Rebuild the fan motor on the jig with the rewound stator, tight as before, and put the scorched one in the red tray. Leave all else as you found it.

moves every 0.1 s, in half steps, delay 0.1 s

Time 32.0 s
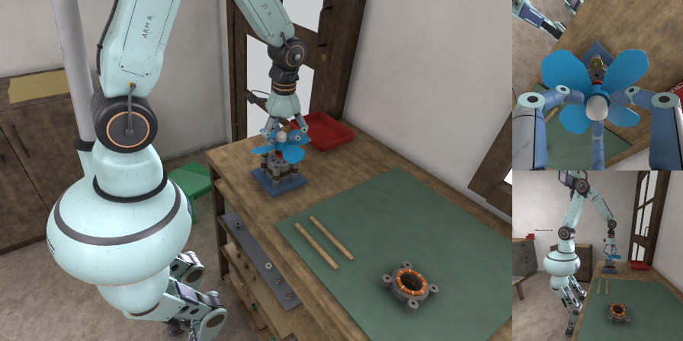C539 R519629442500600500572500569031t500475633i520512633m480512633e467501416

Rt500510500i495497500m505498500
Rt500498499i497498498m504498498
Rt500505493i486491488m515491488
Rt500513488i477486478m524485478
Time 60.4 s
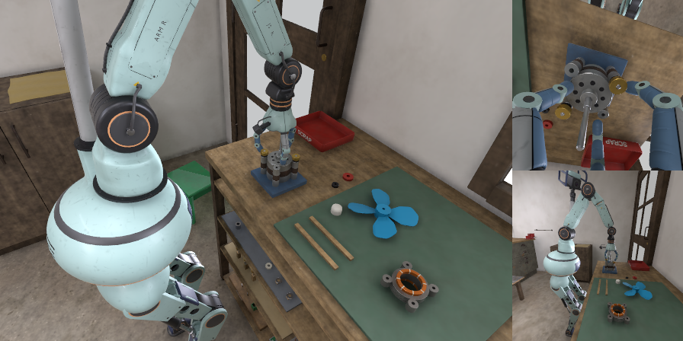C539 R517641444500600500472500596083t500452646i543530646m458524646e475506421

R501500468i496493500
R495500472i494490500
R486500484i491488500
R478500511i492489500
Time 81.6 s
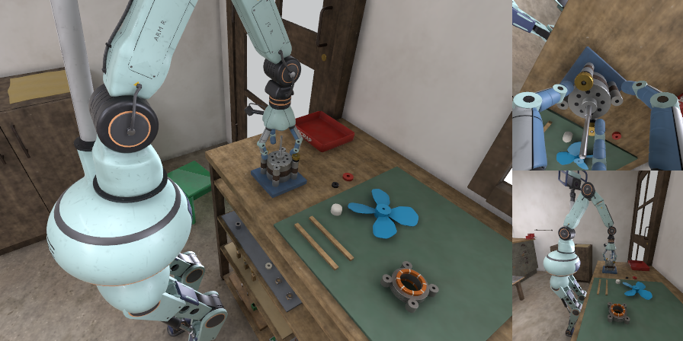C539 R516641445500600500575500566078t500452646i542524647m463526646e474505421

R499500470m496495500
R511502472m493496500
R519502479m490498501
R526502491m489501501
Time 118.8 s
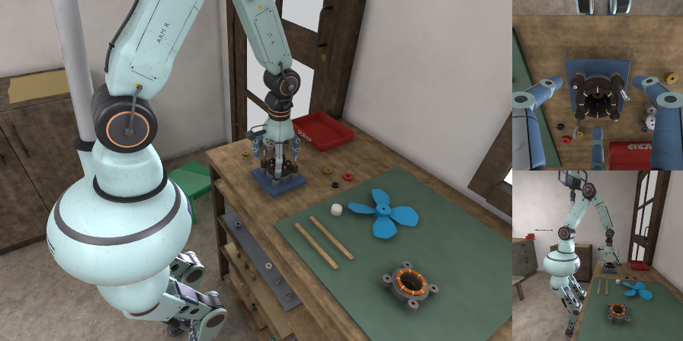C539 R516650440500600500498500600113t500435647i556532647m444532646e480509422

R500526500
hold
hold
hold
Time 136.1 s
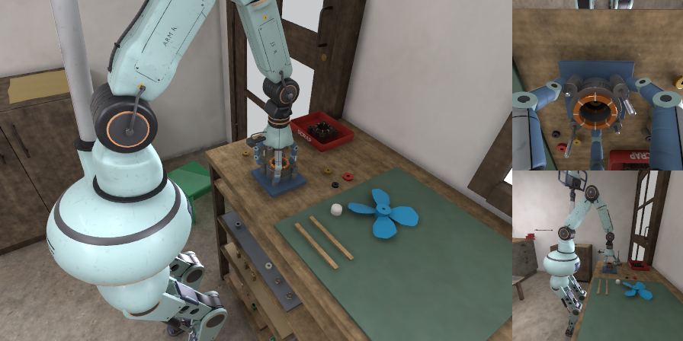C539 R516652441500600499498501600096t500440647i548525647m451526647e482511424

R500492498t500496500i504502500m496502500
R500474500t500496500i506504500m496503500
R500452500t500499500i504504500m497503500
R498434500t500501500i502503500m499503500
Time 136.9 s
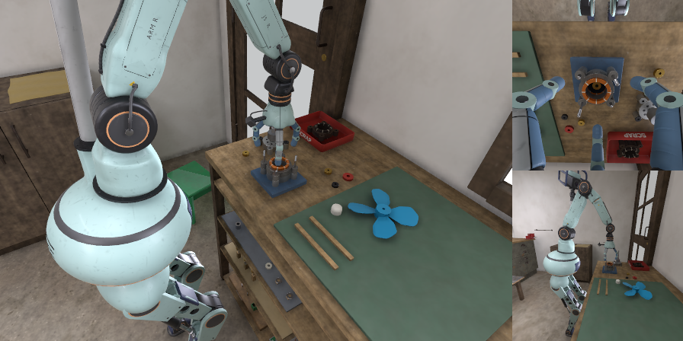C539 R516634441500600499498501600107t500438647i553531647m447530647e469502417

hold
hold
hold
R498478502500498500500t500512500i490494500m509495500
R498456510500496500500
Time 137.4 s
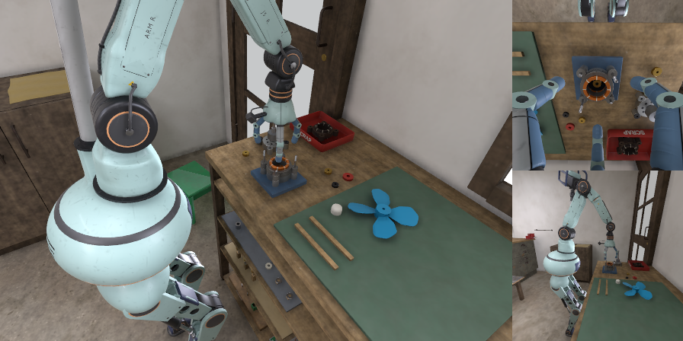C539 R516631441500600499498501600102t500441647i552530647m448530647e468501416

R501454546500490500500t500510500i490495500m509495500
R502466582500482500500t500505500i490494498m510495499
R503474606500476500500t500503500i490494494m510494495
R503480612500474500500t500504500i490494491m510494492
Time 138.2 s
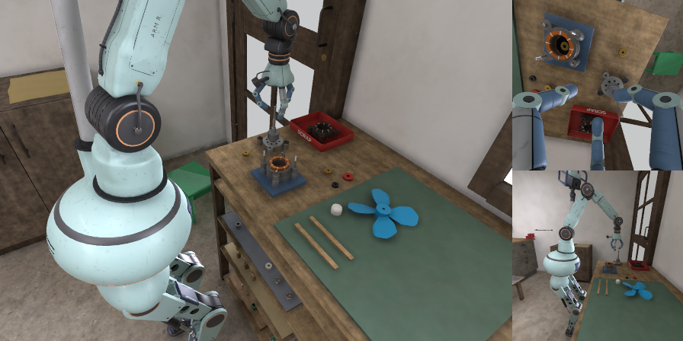C539 R516620477499600499469501595049t500463639i526515633m473515634e468506430

R500514564502486500500t500508495i495497499m505497499
R501532524502494500500t500506498i496498500m505497500
R502526504t500504499
Rt500506500m502499500
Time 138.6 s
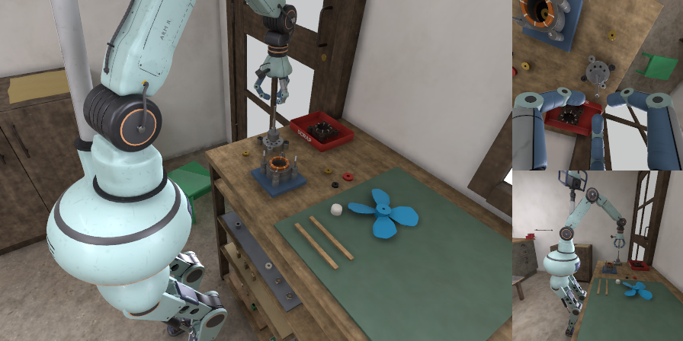C539 R516623489499600499460501592032t500473633i519511633m480511633e471510436

Rt500503500i499499499m502499499
Rt500506497i493496495m507496495
Rt500501499i497498498m503498498
Rt500505497i493496496m507496496
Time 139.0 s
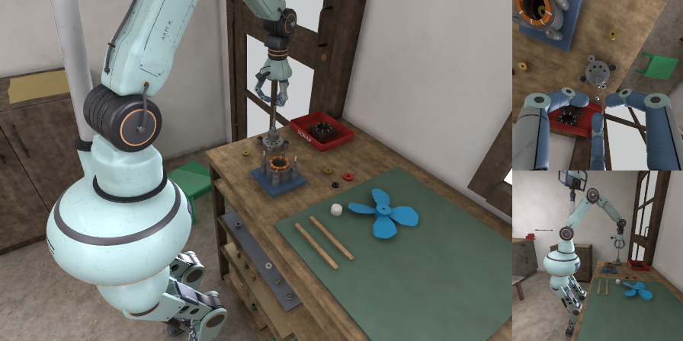C539 R517624489500600500460500592020t500479631i514508630m486508630e471510436

Rt500500502i504502503m496502503
hold
R500504500t500498502
R500524500
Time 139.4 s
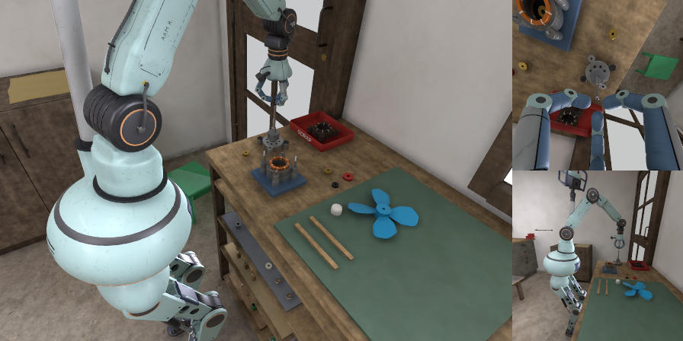C539 R517624489500600500460500592024t500480632i517510632m483510632e471510436

R502548500
R502562500
R502564500
R500562498
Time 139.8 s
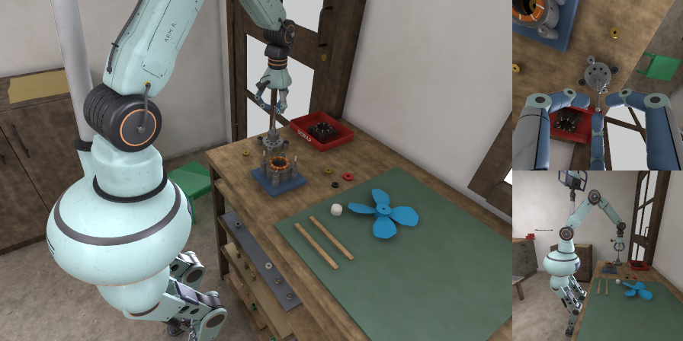C539 R517634489500600499460500592025t500479632i518510633m482510633e475515440

R500554498
R500532500
R500510500
hold
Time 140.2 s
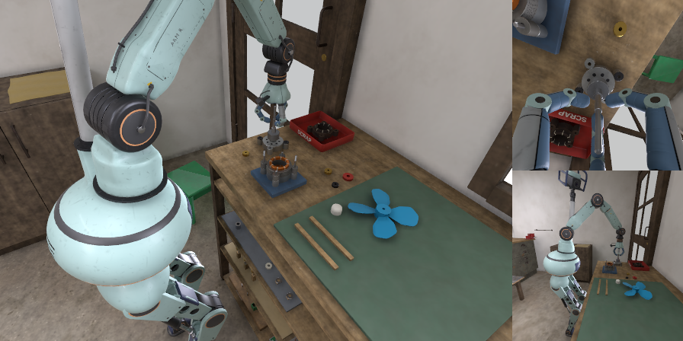C539 R517643489500600499460500592025t500479632i518510633m482510633e478518443

hold
Rt500506500i496498500m505498500
hold
Ri495498500m505497500
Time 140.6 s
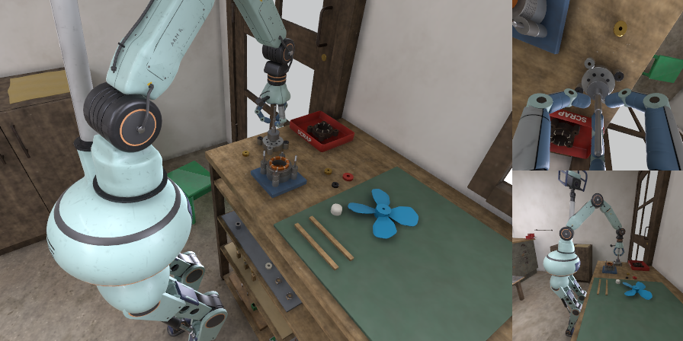C539 R517643489500600500460500592019t500483632i516509633m485509633e478518443

Rt500504500i495498500m505497500
Rt500503500i496497500m504497500
Rt500504500i496497500m505497500
Rt500504500i496497500m505497500
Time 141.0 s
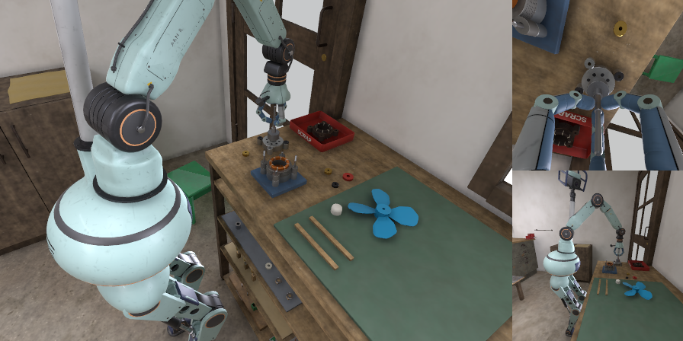C539 R517643489500600500460500592007t500488633i511506633m490506633e478518443

Rt500504500i499500499m500500499
Rt500501499i496498497m504498497
Rt500505495i490495492m510494491
Rt500509492i486492488m515491487
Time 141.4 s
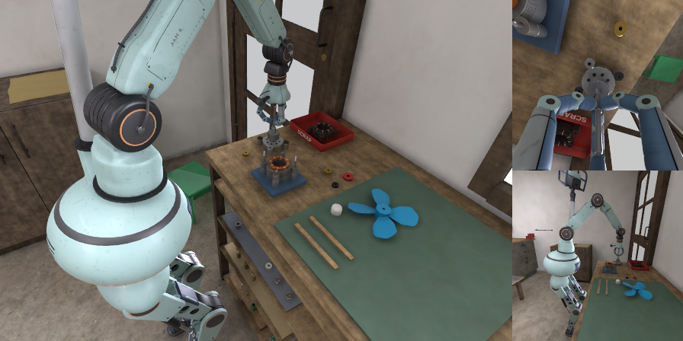C539 R517643489500600500460500592005t500489632i510506632m491505633e478518443

Rt500507495i489494492m512493491
R500496500m511494492
R500480500
R500460500
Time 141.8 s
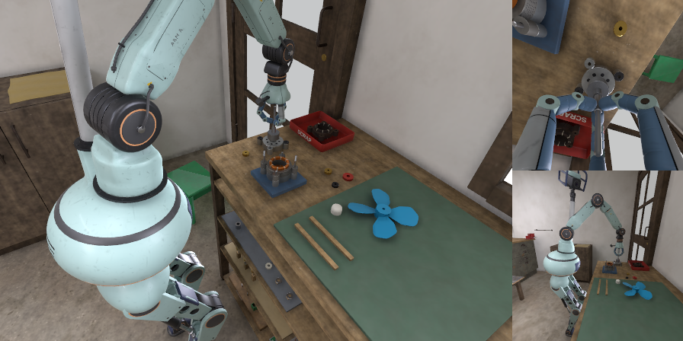C539 R517642489500600500460500592004t500490632i510505632m491505632e477518443

R500438500
R498424496500498500500t500508495i488494491m512493491
R499412478500492500500t500509494i486493490m514492489
R501412452500486500500t500510493i485492488m515491487
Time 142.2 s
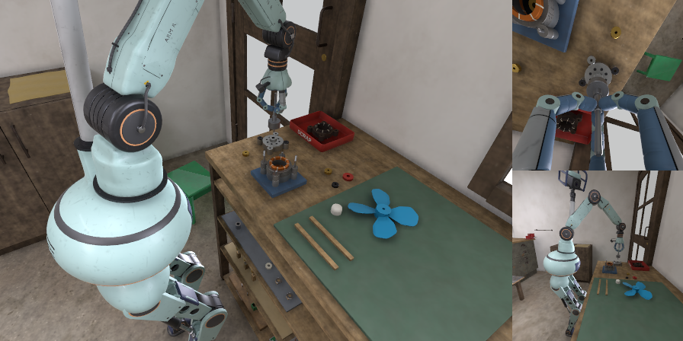C539 R517625486500600500457500590004t500490632i510505632m492505632e472510436

R504436420500482500500
R503464396498476500500
R503478386498474500500
R503480386498474500500
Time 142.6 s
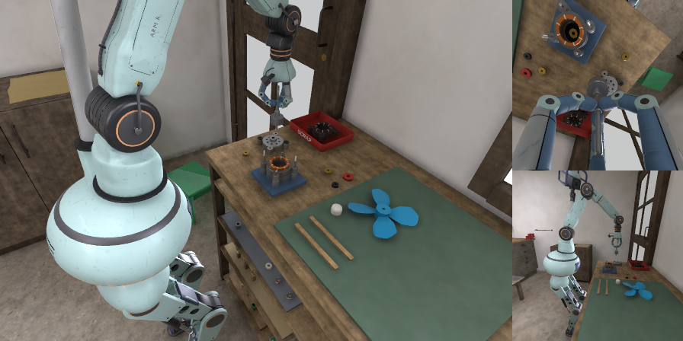C539 R518617467500600500444500583004t500490632i510505632m492505632e465501422

R503486386498476500500
R503496394498478500500
R502522420498482500500
R503548448498486500500
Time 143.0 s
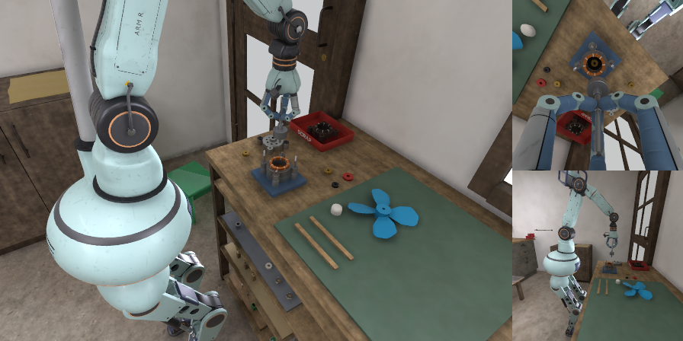C539 R519619444500600500430500572004t500490632i510505632m492505632e461498413

R501562476498492502500
R500560492498496500500
R500550500
R500538500
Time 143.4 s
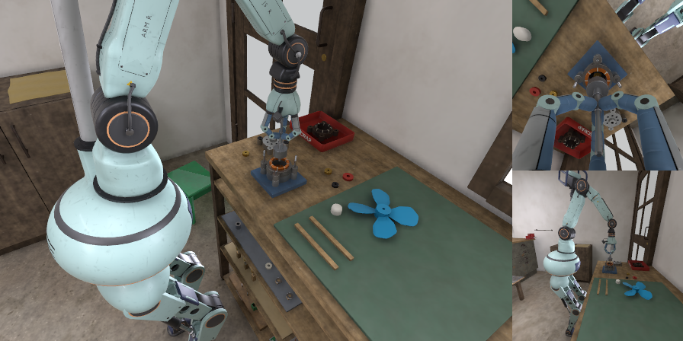C539 R519631442500600499428500569004t500490632i510505632m492505632e468501416

R500522500500500500500
hold
hold
hold
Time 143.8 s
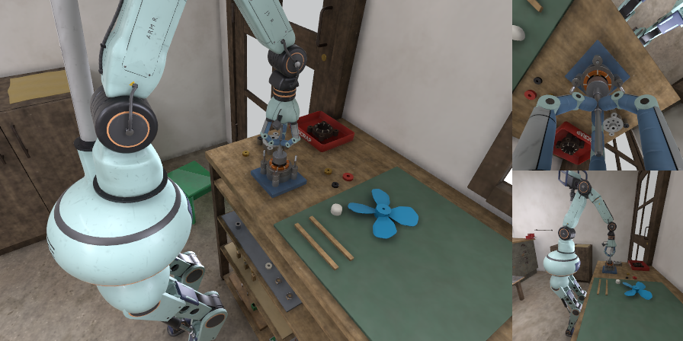C539 R519633442500600500428500569004t500490632i510505632m492505632e470502417

hold
R500500500
R500506500502500500500
R500510498504500500500
R502510498
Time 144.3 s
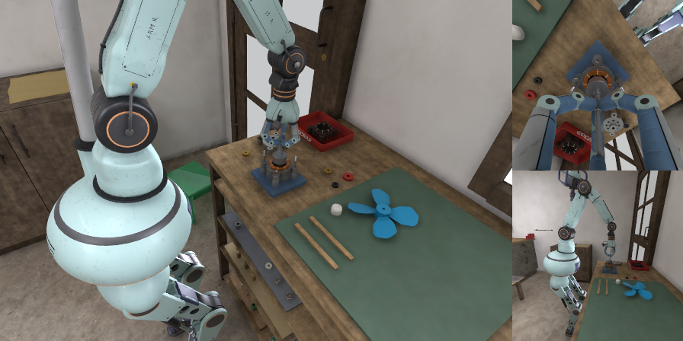C539 R519634442500600501428499569004t500490632i510505632m492505632e471503417

R502510500504500502500
R500510500
R500508500502500500500i484493487
R500508500
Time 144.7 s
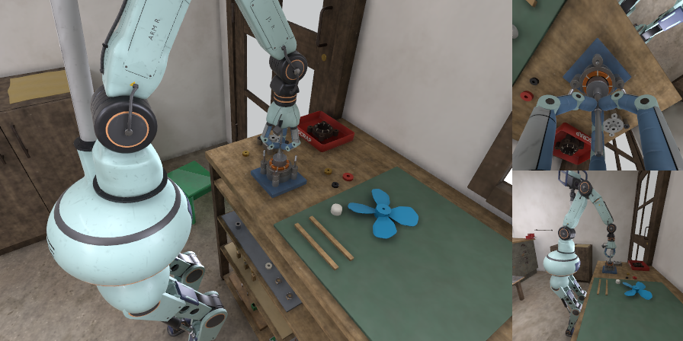C539 R519636442499600503428497569004t500490632i510505632m492505632e473504418

R498506498
hold
R500500498
R500500498
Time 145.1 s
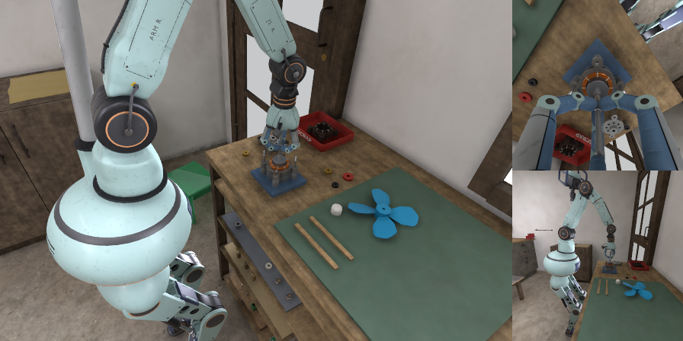C539 R519637441499600503428497569004t500490632i510505632m492505632e473504418

R500500498
R498500496
hold
R500498500498500502500
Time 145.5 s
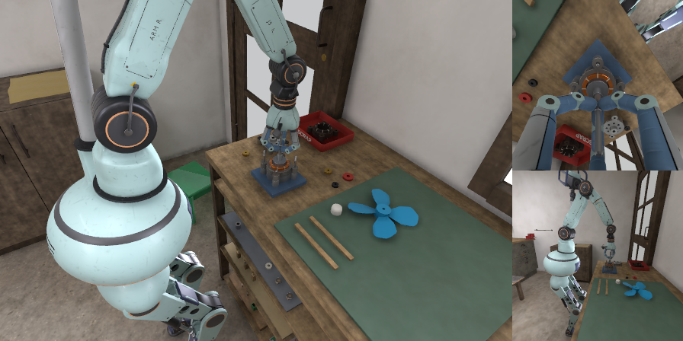C539 R519638441499600503428497569004t500490632i510505632m492505632e473504418

R502500504496500502500
R502502506494500500500
R500502506
hold
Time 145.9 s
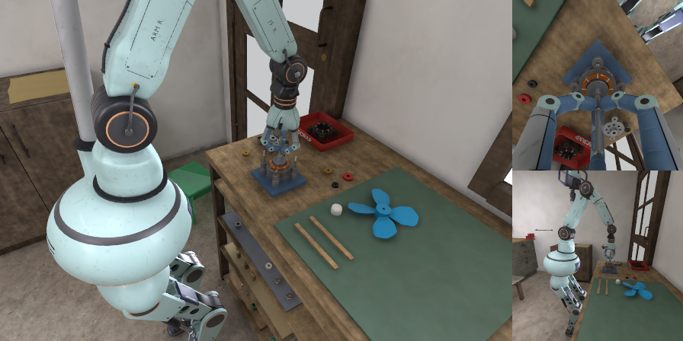C539 R519638442499600500428499569004t500490632i510505632m492505632e474505419

hold
hold
R500506500
R500514500
R500516500
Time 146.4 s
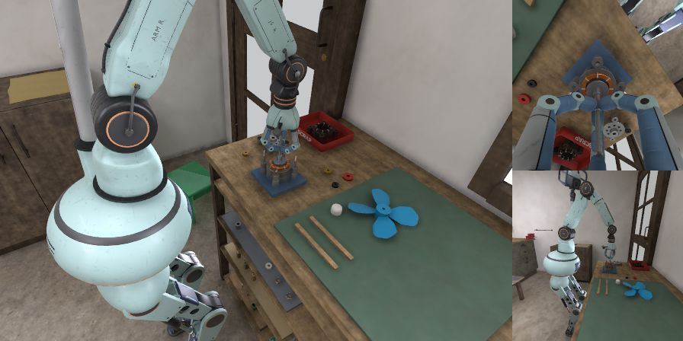C539 R519639442499600500428499569004t500490632i510505632m492505632e475506420

R500514500
R500508500
hold
hold
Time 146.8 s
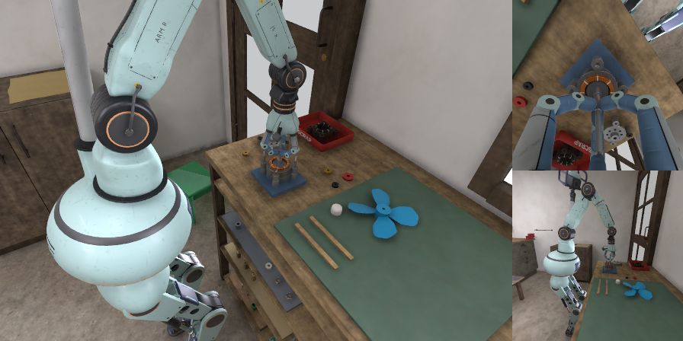C539 R519642442499600500428499569004t500490632i510505632m492505632e477507421

Rt500508494i488495491m511493491
Rt500503498i495498497m504497497
R500496500t500499500i501500500m499500500
R500492500t500497500i503502500m497502500
R500472500t500495500i504502500m496502500
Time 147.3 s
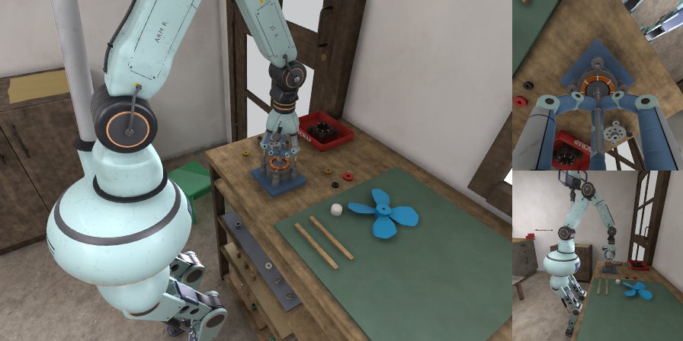C539 R519641442499600500428499569009t500488632i512506633m489506633e476506420

R500446500t500484500i513508499m486508499
R500414500t500486501i511507500m488507500
R498400508t500491500i508505500
R497428542t500498500m497502500
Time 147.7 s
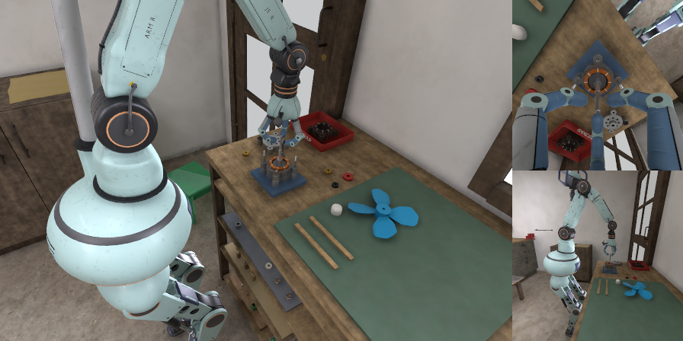C539 R519625443499600500428499570035t500474633i522512632m478513633e465500415

R498476582
R499518606
R497540612
R495550614
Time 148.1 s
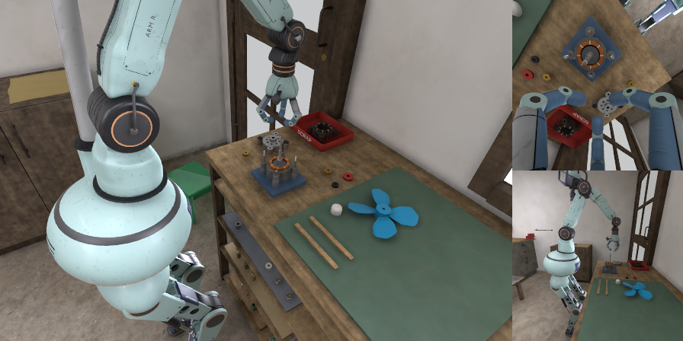C539 R518627466499600499428500569036t500474633i523513632m478513632e469503424

R495552612502500498500
R497556604
R497564594
R498576562
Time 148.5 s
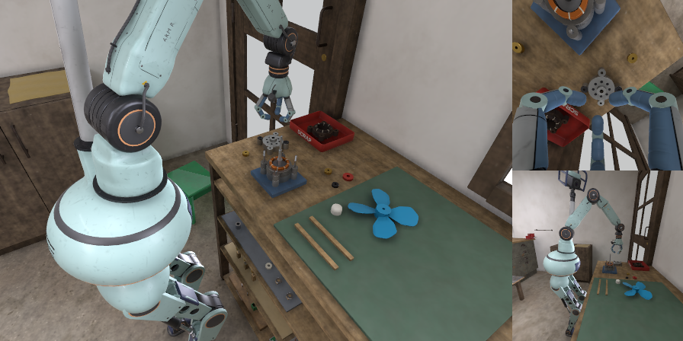C539 R517639487499600499428500569036t500474633i523513632m478513632e476514439

R499582530
R500576510
R500558502
R500532500
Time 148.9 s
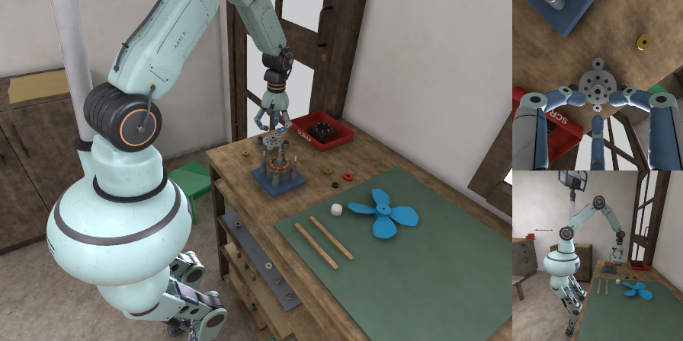C539 R517654489499600500428500570036t500474633i523513632m478513632e481523447

hold
hold
hold
hold
R500516498500502500500
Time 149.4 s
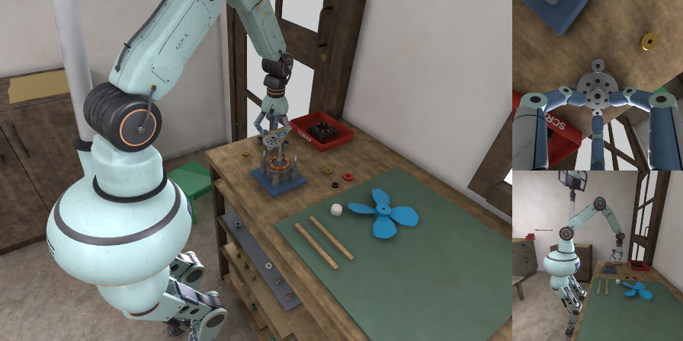C539 R517654489500600500428500570036t500474633i523513632m478513632e481524447

R500530498
R500536500
R500532500
R500518500
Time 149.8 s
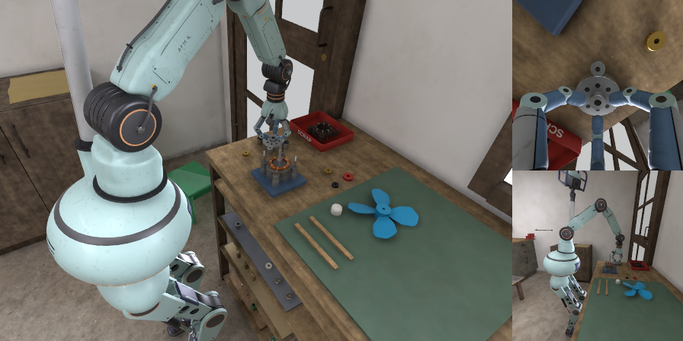C539 R517661489499600500429500570036t500474633i523513632m478513632e484528449

hold
hold
Rt500508500i495497500m505497500
Rt500514500i490494500m510494500
Ri490494500m510494500
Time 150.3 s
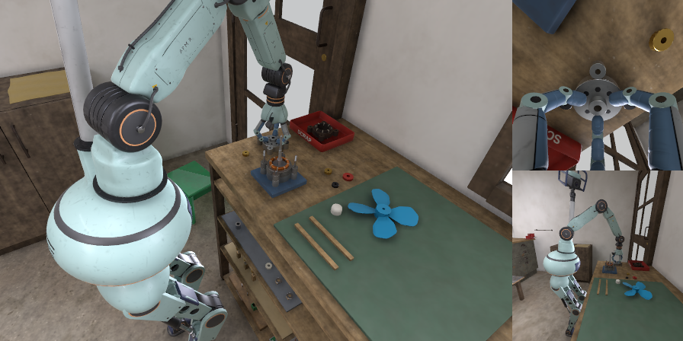C539 R517661489500600500429500570030t500478633i521512633m480512633e484528450

Rt500498499i499500499m501500499
R498502500t500499497i496498496m504498496
Rt500504495i491495492m509495492
R500496500t500508494i488493491m512493491
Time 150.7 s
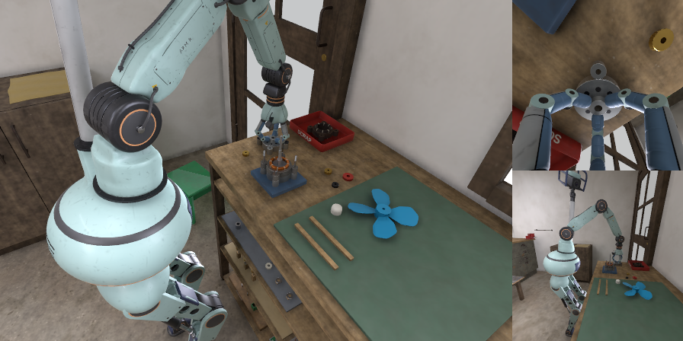C539 R516662489500600500429500570021t500482631i516509631m484509631e484528450

R502476500
R500452500
R500422498
R500396498
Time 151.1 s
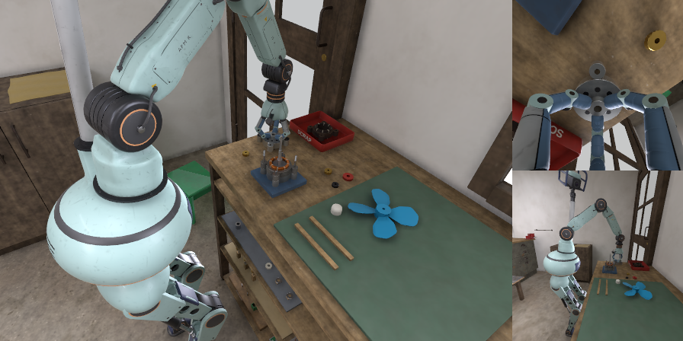C539 R517652489500600500429500570020t500482631i516509631m484509631e481522446

R500380498
R500378492
R501390462
R502412428
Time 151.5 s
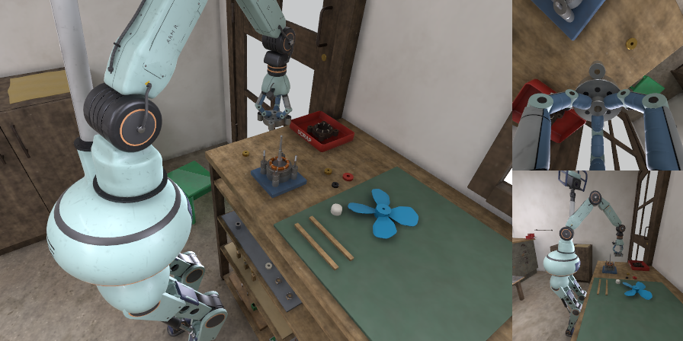C539 R517627485500600500429500570020t500482631i516509631m484509631e472509435

R503436400
R505458384498498500500
R505470380
R505474380
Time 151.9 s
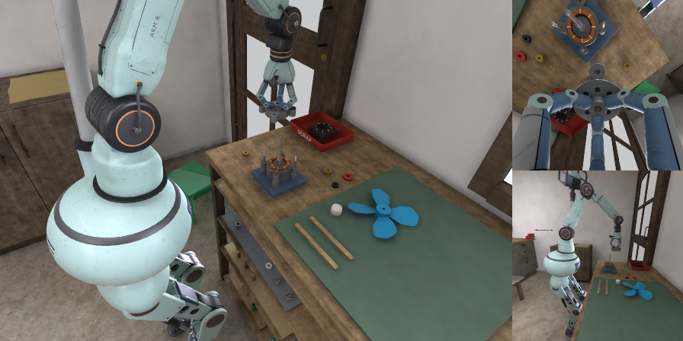C539 R518616462500600500428500570020t500482631i516509631m484509631e464500420

R505492388
R503514406
R502538442
R501552474
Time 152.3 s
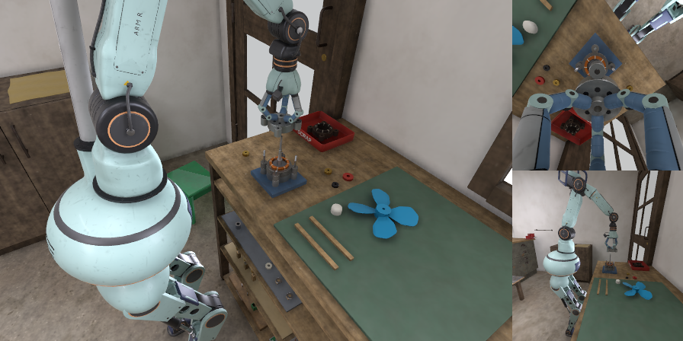C539 R519618443500600500428500570020t500482631i516509631m484509631e461498413

R502558492
R502554498
R500546500
R498538500
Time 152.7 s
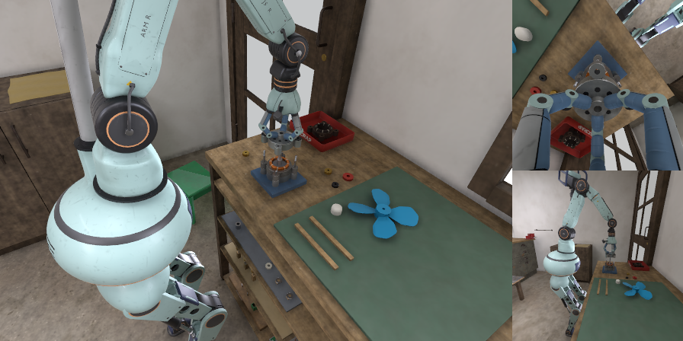C539 R519630442500600500428500570020t500482631i516509631m484509631e469501417

R500522500
hold
hold
hold
